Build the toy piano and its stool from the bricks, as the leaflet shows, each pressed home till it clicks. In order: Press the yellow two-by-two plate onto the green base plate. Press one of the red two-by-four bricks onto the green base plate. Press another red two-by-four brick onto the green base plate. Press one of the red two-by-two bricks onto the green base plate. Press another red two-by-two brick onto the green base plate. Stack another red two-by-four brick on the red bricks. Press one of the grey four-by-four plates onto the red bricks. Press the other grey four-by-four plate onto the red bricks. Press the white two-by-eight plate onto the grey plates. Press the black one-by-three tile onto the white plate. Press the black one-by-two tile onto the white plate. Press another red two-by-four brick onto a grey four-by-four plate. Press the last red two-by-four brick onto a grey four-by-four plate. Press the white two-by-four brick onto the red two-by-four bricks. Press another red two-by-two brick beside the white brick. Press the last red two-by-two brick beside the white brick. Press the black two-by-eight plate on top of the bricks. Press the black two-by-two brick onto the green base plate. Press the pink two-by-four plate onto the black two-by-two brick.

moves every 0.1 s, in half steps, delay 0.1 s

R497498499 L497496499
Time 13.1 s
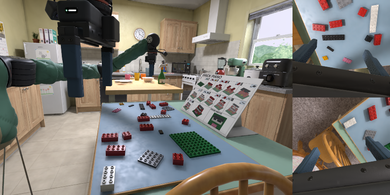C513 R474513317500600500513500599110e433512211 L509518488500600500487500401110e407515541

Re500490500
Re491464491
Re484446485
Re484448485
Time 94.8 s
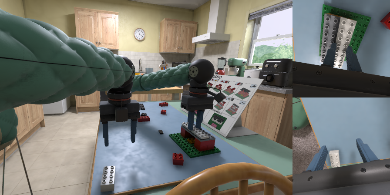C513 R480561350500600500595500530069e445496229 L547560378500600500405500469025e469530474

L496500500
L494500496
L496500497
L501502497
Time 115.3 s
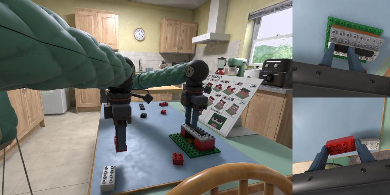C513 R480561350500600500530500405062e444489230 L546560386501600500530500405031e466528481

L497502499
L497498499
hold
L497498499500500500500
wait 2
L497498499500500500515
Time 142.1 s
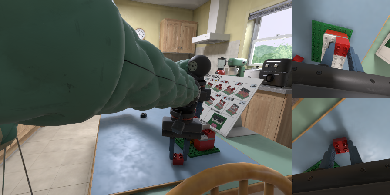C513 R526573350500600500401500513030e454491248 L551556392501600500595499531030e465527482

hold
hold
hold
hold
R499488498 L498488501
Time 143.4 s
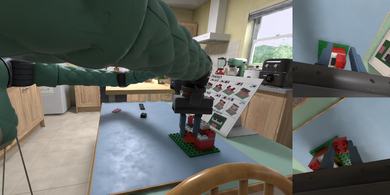C513 R536555356499600500400499498030e456485258 L541548411501600500596499528039e455525499

R570476539501472497500 L443514594501506502500e437506571
R570480539499472498500 L441514598501506502500e430504572
R563488538499474498500 L442512597e427504569
R548500530501478497500 L442516597498504501500e425502565
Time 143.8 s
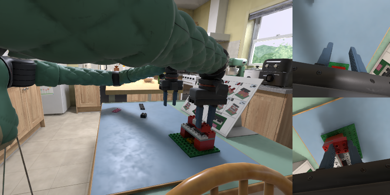C513 R551551364499600500402499478030e461487274 L530552431500600500597499525039e441526516

R529510515501488497500 L444516596500506500500
R512512503 L445514593500506500500
R504504498 L444512591501504502500
L442514595501504502500
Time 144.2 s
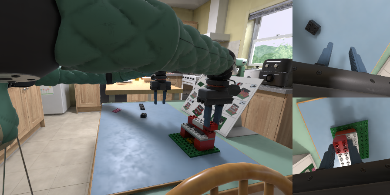C513 R558552368500600500405500469030e463490283 L519556451501600500598499521039e423525531

R497498499 L442516597500506500500
L443516599500506500500
L443514599500504500500
L445514593500504500500
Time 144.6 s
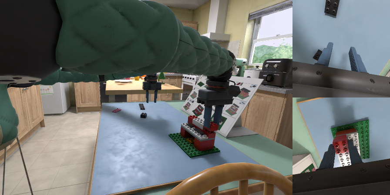C513 R559553368500600500405500469030e463490283 L508560472500600500598500518039e404522542

L445518593501504502500
L451520582501506502500
L460524568
L472526547500504500500
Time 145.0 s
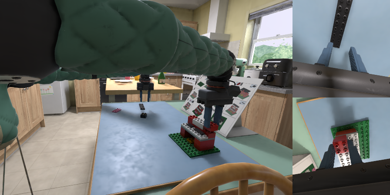C513 R559553368500600500405500469030e463490283 L498564491500600500599500515039e386517550

L483524524
L490516512
hold
hold
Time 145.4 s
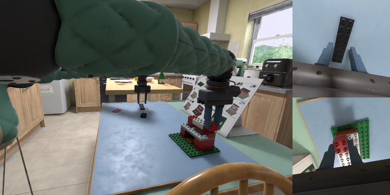C513 R559553368500600500405500469030e463491283 L494569498500600500599500513039e379515552

hold
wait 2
R496496497 L498496496
hold
hold
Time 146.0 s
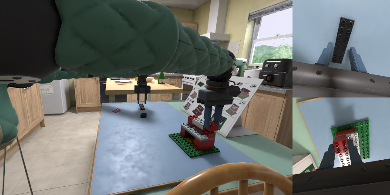C513 R559553368500600500405500469030e463490283 L494569498500600500599500513039e379515552

hold
R495504504 L496506497
R494512510 L496514497
R495510509 L497518499
R497502504 L499516498
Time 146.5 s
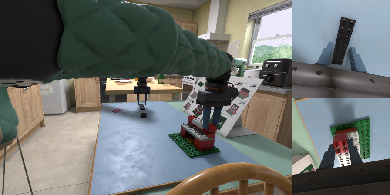C513 R558554369500600500405500469030e463491284 L494572498500600500599500513039e379516552

L499508498
R494498496 L499500498500500500460
R497498495
R501498497
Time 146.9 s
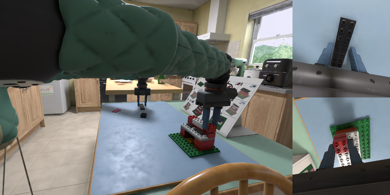C513 R558555370500600500405500469030e463491284 L494574498499600500599501513039e379516551

R499498498
R496500500
R495508498
R495516498
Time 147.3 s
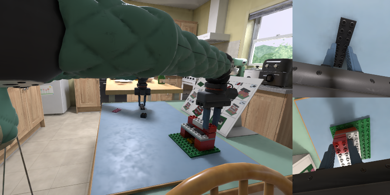C513 R558555370501600500405501469030e463491284 L494574498500600500599501513024e379516551

R496518497
hold
R496508497
R496500497
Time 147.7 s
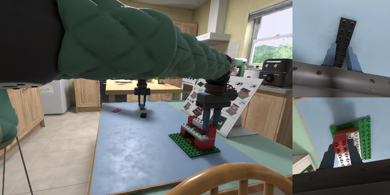C513 R558556370501600500405501469030e463492284 L494574498500600500599500513024e379516551

R495498498
hold
L496496497
hold
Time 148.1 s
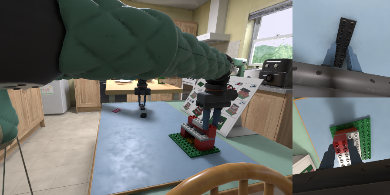C513 R558556370500600500405500469030e463492284 L494574498499600500599501513024e379516551

hold
R497498499
R497498499500500500514
R497498499500500500509
hold
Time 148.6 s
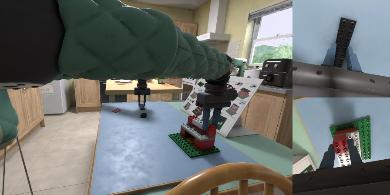C513 R558556369500600500405500469036e463492284 L494574498500600500599500513024e379516551

hold
R496488495 L500488496
R493472495 L503472492
R483452484 L512458474
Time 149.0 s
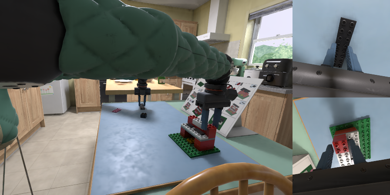C513 R558555369500600500405500469039e463492284 L494573497500600500599500513024e379516551

R464438466 L525450446500498500500
R443440446 L539452421e585524474
R430456434 L547460408502496499500e599524465
R420470427501500502540 L550468402502496499500e602522462
